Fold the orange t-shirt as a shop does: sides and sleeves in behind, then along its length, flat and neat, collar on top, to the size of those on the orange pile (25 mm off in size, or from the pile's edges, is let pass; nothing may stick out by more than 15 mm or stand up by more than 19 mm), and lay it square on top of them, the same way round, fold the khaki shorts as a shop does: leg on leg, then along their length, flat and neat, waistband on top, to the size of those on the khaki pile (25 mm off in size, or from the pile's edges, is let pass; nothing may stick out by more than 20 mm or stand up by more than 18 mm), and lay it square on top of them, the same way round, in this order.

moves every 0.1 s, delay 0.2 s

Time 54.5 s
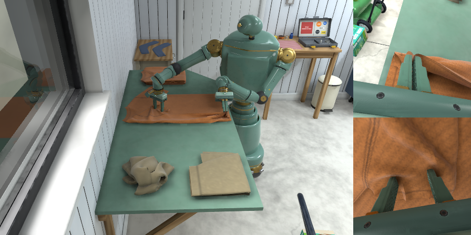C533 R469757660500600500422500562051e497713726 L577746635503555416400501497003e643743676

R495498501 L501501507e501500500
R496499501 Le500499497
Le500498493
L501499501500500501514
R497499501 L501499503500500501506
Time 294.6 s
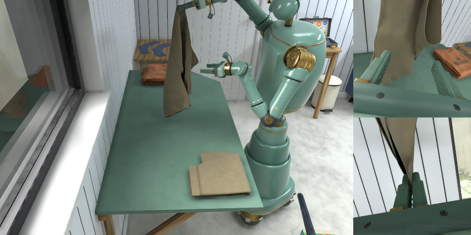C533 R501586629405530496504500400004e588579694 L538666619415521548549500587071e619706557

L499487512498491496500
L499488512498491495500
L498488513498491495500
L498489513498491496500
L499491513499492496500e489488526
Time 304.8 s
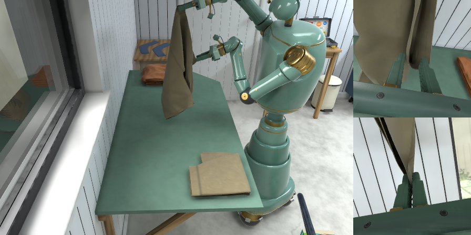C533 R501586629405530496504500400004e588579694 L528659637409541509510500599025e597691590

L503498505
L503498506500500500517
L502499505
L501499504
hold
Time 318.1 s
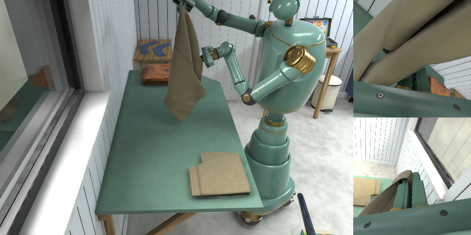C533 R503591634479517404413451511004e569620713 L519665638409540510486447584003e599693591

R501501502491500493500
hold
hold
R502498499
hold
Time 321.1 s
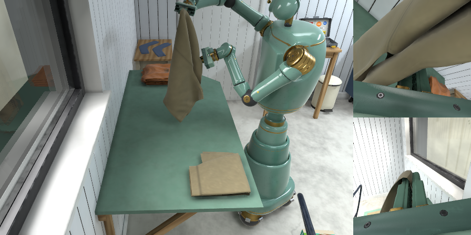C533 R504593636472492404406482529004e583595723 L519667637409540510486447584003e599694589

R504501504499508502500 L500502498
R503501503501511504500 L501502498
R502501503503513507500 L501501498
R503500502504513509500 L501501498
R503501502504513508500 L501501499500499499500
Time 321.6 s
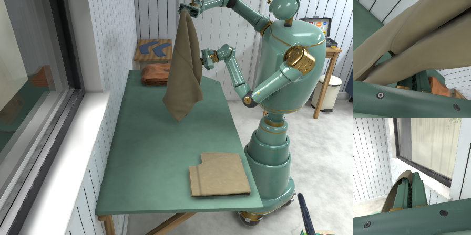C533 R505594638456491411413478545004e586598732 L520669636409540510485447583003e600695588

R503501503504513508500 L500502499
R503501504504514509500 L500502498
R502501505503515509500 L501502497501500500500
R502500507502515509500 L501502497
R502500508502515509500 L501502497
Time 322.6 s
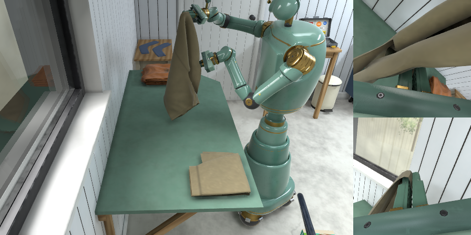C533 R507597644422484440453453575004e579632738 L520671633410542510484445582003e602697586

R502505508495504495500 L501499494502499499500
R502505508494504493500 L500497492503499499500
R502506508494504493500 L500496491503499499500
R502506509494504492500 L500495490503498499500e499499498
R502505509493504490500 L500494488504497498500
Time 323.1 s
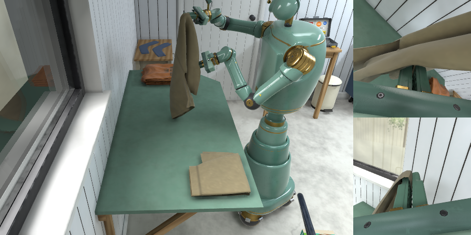C533 R508601649415487449456465582004e580636739 L520671630410543510482443580003e602697586

R502505509492504488500 L499493486505497498500
R502506508492504487500 L499492486505497498500
R501505508492504487500 L499491486505496498500
R500505507492503488500 L499491488505497498500
R500505507492502488500 L499493489505497498500
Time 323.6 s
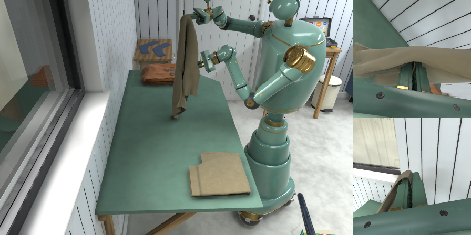C533 R509605654410499456457486589004e580636739 L519667623411545509476437574003e602697586

R500504507493502488500 L499493490505497498500
R500503506493502489500 L499493490504497499500e497497503
R501503506493502489500 L499492490504497499500e495496500
R500504506492502488500 L499492490505496498500e493495500
R500504506491502486500 L499490491505496498500e492494501
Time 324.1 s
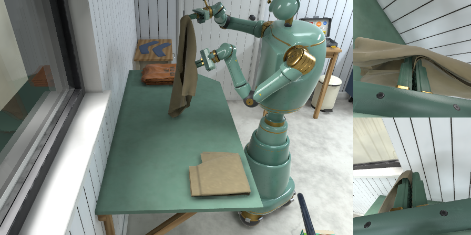C533 R509607657410513459460508591004e580633740 L518664617412547508470432567003e602696589

R500504506490502485500 L498489491505496498500e492493501
R500504507489502484500 L498488490506495498500e490491500
R500505507489502484500 L498488490506495498500e489491498
R500504506490502484500 L498487491506495498500e488490497
R500503506490502485500 L497487491506495498500e488489497
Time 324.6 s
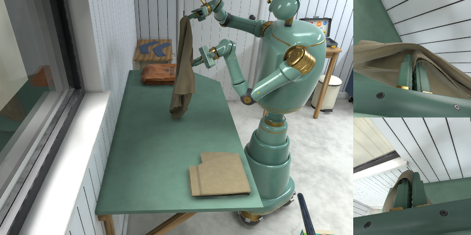C533 R508610660413529459468532589004e581630740 L517659613414550507463428558003e597692589

R500504506489502485500 L497487491506495498500e488489497
R500504506488502485500 L497486492506495498500e489489499
R499503505488502486500 L497486492506495498500e490489503
R499503505488502486500 L498486493506495498500e491488503
R500503505488501485500 L498486493506495499500e490488502
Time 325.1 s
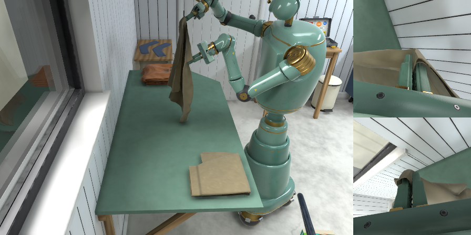C533 R508613664424545454487559580004e581628740 L515651608415553504454423544003e591686588

R500503505488501486500 L497485493506495499500e491487503
R500503505488502486500 L497486493506495498500e491487503
R500503505487502486500 L497485493506494498500e490486501
R500503505487501486500 L497485493505494499500
R499504505488501487500 L497484492505495499500
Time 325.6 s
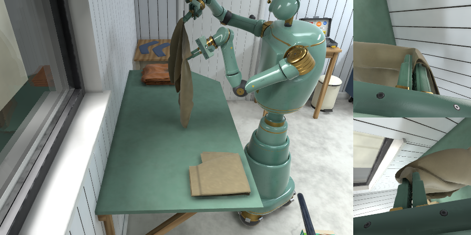C533 R507615667436553445508576564004e582627741 L513644604417555502448420531003e586679589

R499504505488501487500 L497484493506495499500
R499504505487501487500 L496483493506494499500
R499504505487501487500 L496483492505494499500
R499503505487501487500 L497484493505495499500
R500503505488501487500 L498485494506495499500
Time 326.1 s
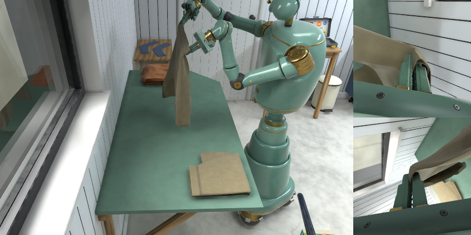C533 R506618669448553433530585544004e582629741 L510635600418557499443419517003e582671593

R500503505488502487500 L498487493506494499500
R500502504488502487500 L498489494506494499500
R500501503489501489500 L499492495504494499500
R500500503494501494500 Le498496499
L501499497501498500500
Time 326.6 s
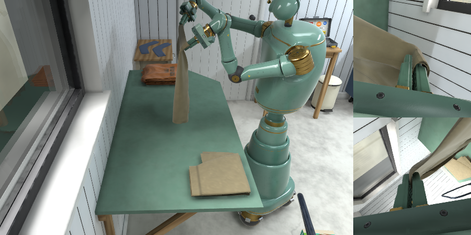C533 R506619671459548423550583525004e582632742 L509629598420559498441420504003e579663598

hold
hold
hold
L501499498
hold
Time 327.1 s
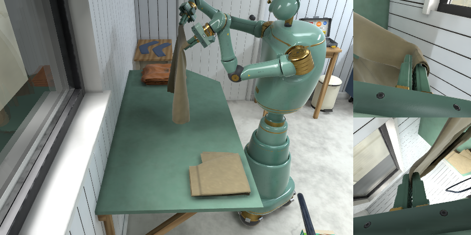C533 R506620671461546420555581520004e582633741 L508628597420560497440420501003e579662598

hold
hold
hold
hold
hold
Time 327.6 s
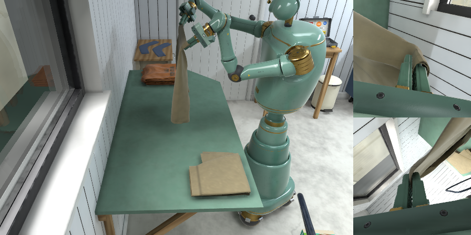C533 R506620671461546420555581520004e582633741 L508628597420560497440420501003e579662598

hold
L501499498495504500500
L501499498489508500500
L501498499487509500500
L501498499486509500500
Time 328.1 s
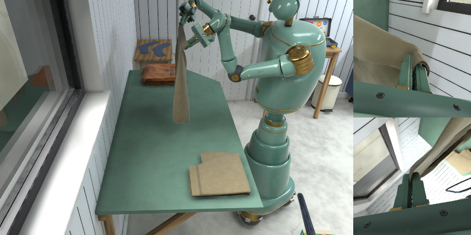C533 R506620671461546420555581520004e582633741 L508628597420560497440420505003e579662597

L501498500486509500500
L501498501487510500500e497500490
L501498501487510500500
L502498501486510500500
L502498502486510500500
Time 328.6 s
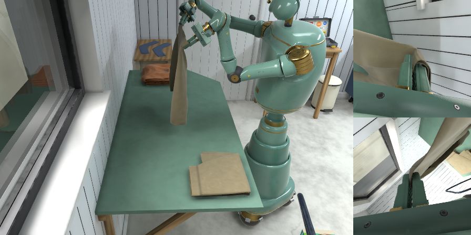C533 R506619672461546420555581520004e582633742 L508628598420560497443427538003e577662594

L501498502487510500500
L501498501487510500500
L501498500487510500500
L501497500486510500500e496497489
L501497501486510500500
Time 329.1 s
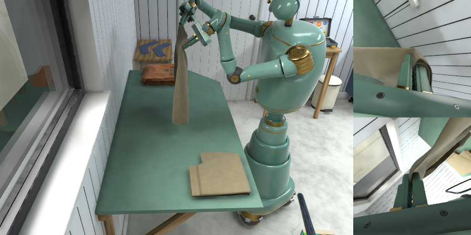C533 R506620672461546421555581520004e582633742 L509627598420560497453440565003e576661590

L501498500486510500500
L501498501486511500500
L501497500487510500500
L501497500487510500500
L501498500486510500500
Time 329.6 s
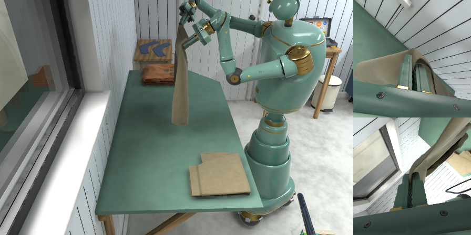C533 R506620672461546421555581520004e582633742 L508626599420560497467461586003e575660585

L501498500486510500500
L501497500486510499500e497495490
L501497500486510499500
L501498500487510500500
L501497500487511500500
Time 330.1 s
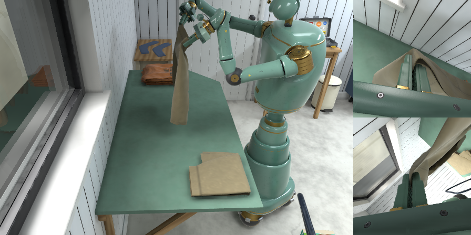C533 R506620672461546421555581520004e582633742 L508625599420560496484485598003e573658581

L501497500486511500500
L501498499486510500500
L501498499486510500500
L501497499486510500500
L501497499487510500500
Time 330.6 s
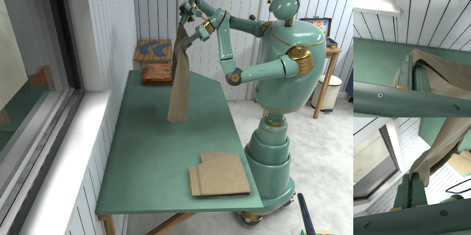C533 R506620672461546421555581520004e582633742 L508625599420560497504511599003e572656576

L502497499487510500500
L502498498486510500500
L501498498486511500500
L501497498487511500500
L501497498487510500500
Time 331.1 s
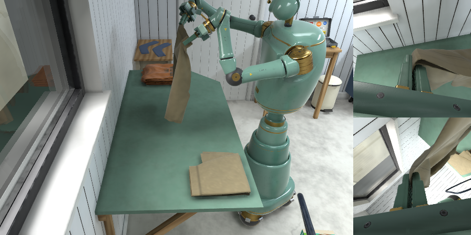C533 R506620672461546421555581520004e582633742 L509624598420560497521534592003e572654571

L501498499486510500500
L501498498486510500500
L501498498487510500500
L501498498487511500500
L501498497487511500500
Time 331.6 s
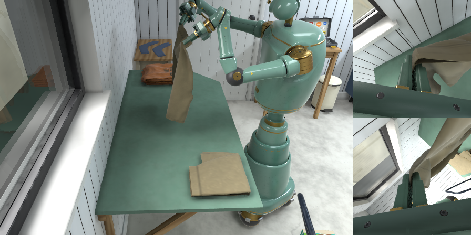C533 R506620672461546421555581520004e582633742 L508623597420560497540557572003e571651566

L502498498487511500500e500492484
L502498497487511500500e501490479
L501498497487511500500
L501498497487511500500
L501499497487511500500
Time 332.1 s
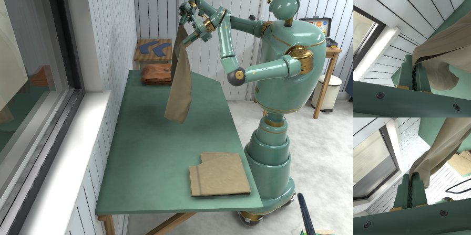C533 R506619672461546421555581520004e582633742 L509623596420560499553571546003e571648559

L501499498487511500500
L501499498487511499500
L501498498487511499500
L501498498488510500500
L501499499493506501500
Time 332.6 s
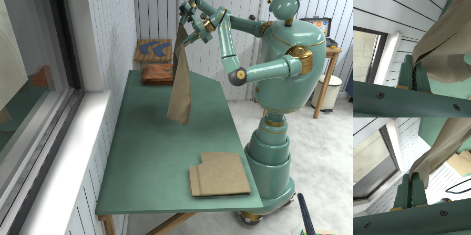C533 R506620672461546421555581520004e582633742 L509623594421562501561578515003e572646556

hold
L501499500499501500500
hold
L501499500500500500500
hold
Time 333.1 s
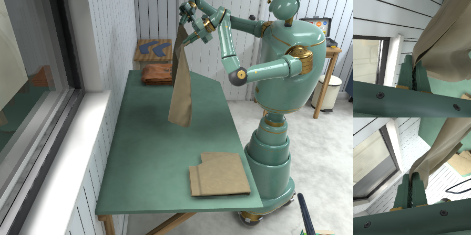C533 R506620672461546421555581520004e582633742 L509622594421562501562579503003e572646555

hold
hold
hold
hold
hold
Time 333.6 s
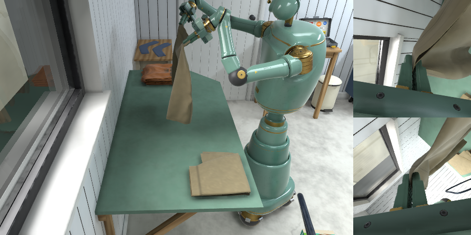C533 R506620672461546421555581520004e582633742 L509622594421562501562579503003e572645555

hold
hold
hold
hold
hold
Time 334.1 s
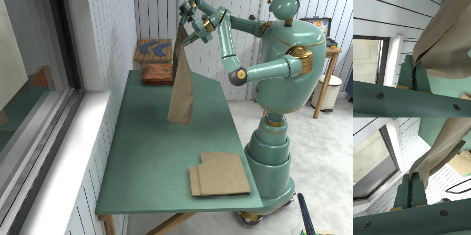C533 R506620672461546421555581520004e582633742 L509622594421562501562579503003e572645555

hold
hold
hold
hold
L501499499
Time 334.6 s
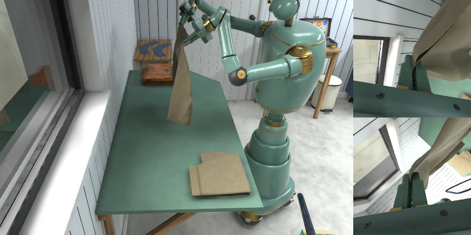C533 R506620672461546421555581520004e582633742 L509622594421562501562579503003e572645555

L502499497
L502498495
L501498494
L501498494
L501498494
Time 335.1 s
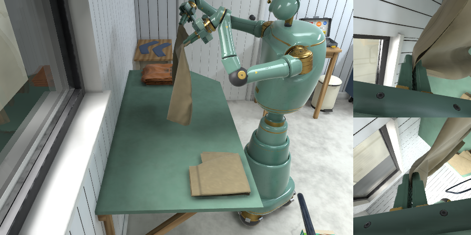C533 R506620672461546421555581520004e582633742 L509622593421562502562579503003e572646554

L501498494
L501498494
L501499494
L501499494
L501498494
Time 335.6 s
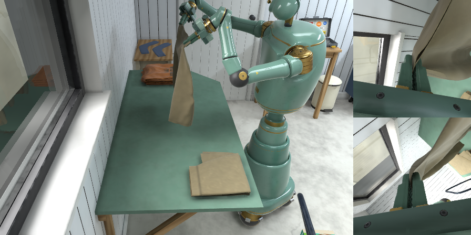C533 R506620672461546421555581520004e582633742 L509622590421562502562579503003e573645552

L502498494
L502498494
L501498494
R501499501 L501498493e502497492
R501499500 L501499501e500500501
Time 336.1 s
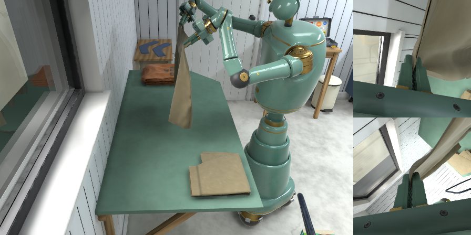C533 R506620671461546420554581520004e582633742 L509621587421562502562579503003e573646550

hold
hold
hold
hold
hold
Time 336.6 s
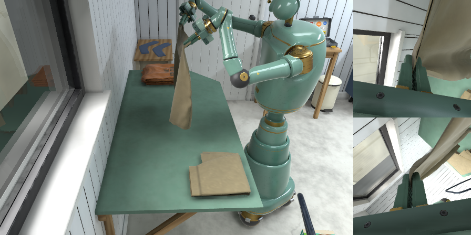C533 R506620671461546420555581520004e582633742 L509621587421562502562579503003e573646550

L501499500
hold
R501499501
hold
hold
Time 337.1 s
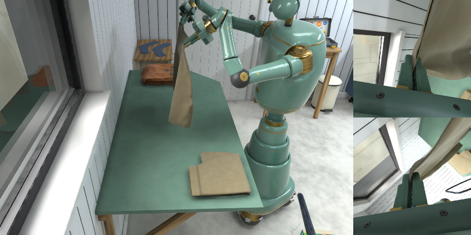C533 R506620671461546420555581520004e582633742 L509621587421562502562579503003e573646550

hold
hold
hold
hold
hold
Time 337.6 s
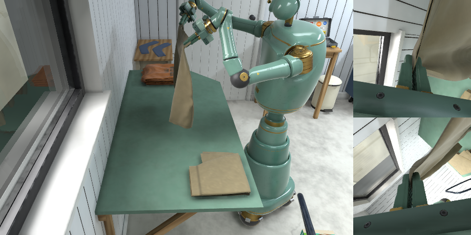C533 R506620671461546421555581520004e582633742 L509622587421562502562579503003e573646550

hold
hold
hold
hold
hold
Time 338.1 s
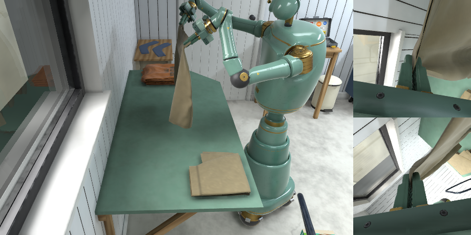C533 R506620671461546421555581520004e582633742 L509621587421562502562579503003e573646550

hold
hold
hold
hold
hold
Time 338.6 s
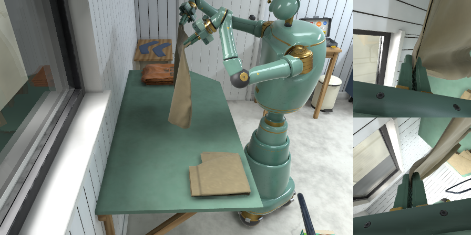C533 R506620671461546421555581520004e582633742 L509621587421562502562579503003e573646550

hold
hold
hold
hold
hold
hold
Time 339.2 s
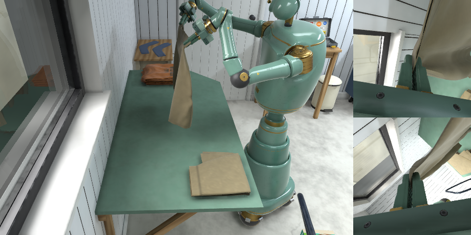C533 R506620671461546421555581520004e582633742 L509621587421562502562579503003e573646550

hold
hold
hold
hold
hold
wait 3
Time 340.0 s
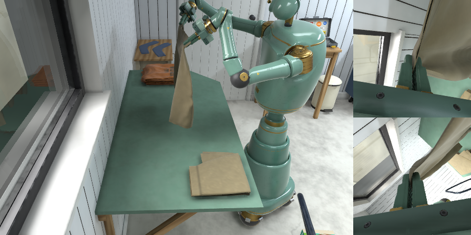C533 R506620671461546421555581520004e582633742 L509621587421562502562579503003e573646550

hold
hold
hold
hold
hold
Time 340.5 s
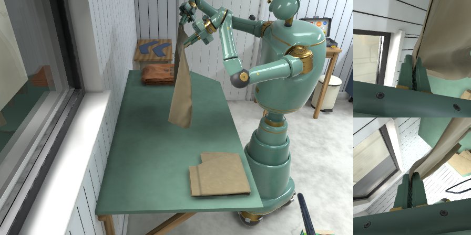C533 R506620671461546421555581520004e582633742 L509621587421562502562579503003e573646550

B501500500
B504500500
B507499500
B511499500
B515499501
B518499501
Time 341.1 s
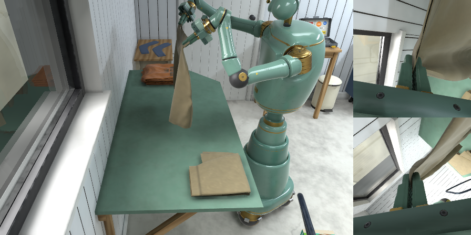C533 R504619671461546421554581520004e581633742 L507621587421562502562579503003e572646550

L500499499 B521498501
B522498500
B523498500
B524498501
B524499501
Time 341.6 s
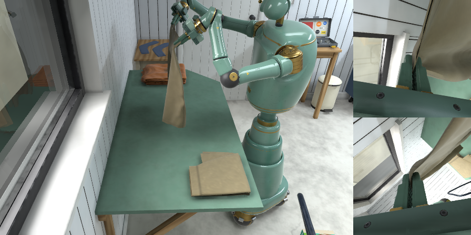C533 R492620671461546420555581520004e570633742 L496621587421562501562579503003e562646550

B522499501
B520498501
B518498500
B515499500
B512499501
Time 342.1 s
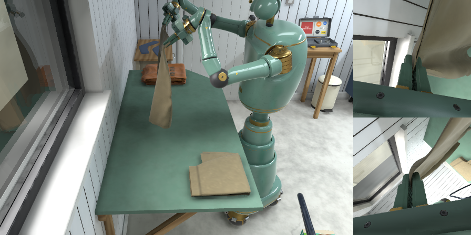C533 R480620671461546420554581521004e558633742 L484621587421562501562579504003e550646550

B508500501
B504500500
hold
hold
hold
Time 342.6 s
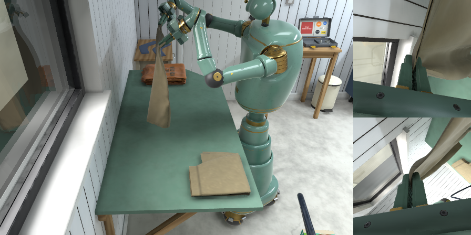C533 R475620671461546420554581521004e552633742 L479622587421562501562579504003e544646550

hold
hold
hold
hold
R501499500 L501499500
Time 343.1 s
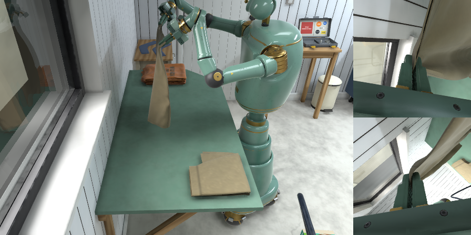C533 R476620671461546420554581521004e552633742 L480621587421562501562579504003e544646550

hold
R500500500498500498500 L500501500499503497500e501493494
R500501500496500495500 L499503500498505494500e501487491
R500503500495501494500 L497505499498506492500
R499504501495501494500 L496506500498507492500
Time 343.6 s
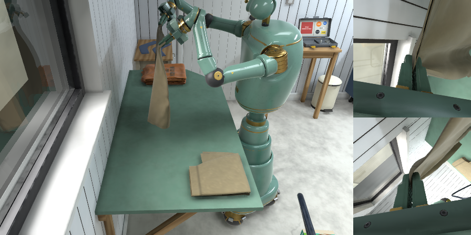C533 R476620671462545419556580519004e552633742 L479622587423564502564577501003e544644549

R498504501495501494500 L496506500498507492500
R498504501495501494500 L496506499498506493500
R498504500495501494500 L496505499498506493500
R497504501495501494500 L496505499498507492500
R497505501496500494500 L496505499498507493500
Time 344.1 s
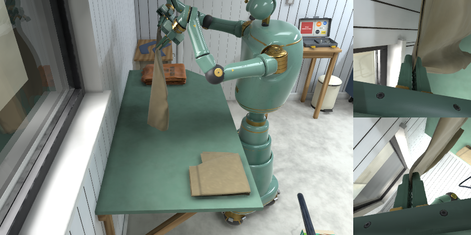C533 R474622671466542416566575510004e551635742 L477626587434575508574566491003e544640549

R497506501496500494500 L496505500498507493500
R496506501496500494500 L495506499498508493500e499490502
R496506502496501494500 L495506499498508493500e500488499
R496505501497501494500 L496505499498507493500
R496505501497500493500 L497504499497507493500
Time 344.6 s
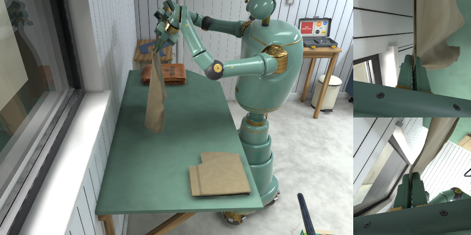C533 R472626671471538412574567504004e550636740 L474629587448584514581554478003e543636551

R497503502496500494500 L498503499497508494500
R498503502496500494500 L499503499498507494500
L500501499499504496500
hold
R501499501500501500500
